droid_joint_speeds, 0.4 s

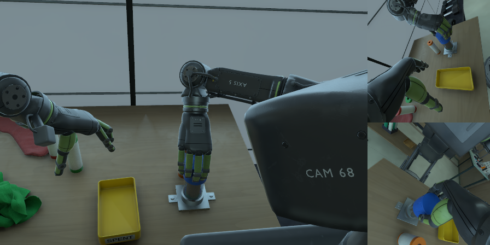R joints 96 -3 -103 54 -45 102 60, 436 37 131, 0 1 -100, -100 6 0, 52, tips 17 15 125, 22 81 125, 4 82 125, -13 74 122, -28 77 109. L joints 87 81 -72 115 109 -69 -22, 404 294 206, 0 0 -100, -57 82 0, 96, tips 15 12 123, 21 -106 124, 4 -106 125, -13 -107 122, -28 -104 102. Torso joints 371. Base. Camera -55 179 671, 77 -15 -63, -13 -99 8

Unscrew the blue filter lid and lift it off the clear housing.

[0.14, -0.42, -0.22, -0.04, -0.58, 0.51, -1.74, 0.62, 0.000, 0.000, 0.000, 0.000, 0.000, 0.000, 0.000, 0.000, 0.000, -0.001, 0.003, 0.000, 0.000, 0.000, 0.000, 0.00, 0.00, 0.00, 0.01, 0.00, 0.00, 0.01, 0.00, 0.000, 0.000, 0.000, 0.000, 0.000, 0.000, 0.000, 0.000, 0.000, 0.000, 0.000, 0.000, 0.000, 0.000, 0.000, -0.002, 0.000, 0.000, 0.000]
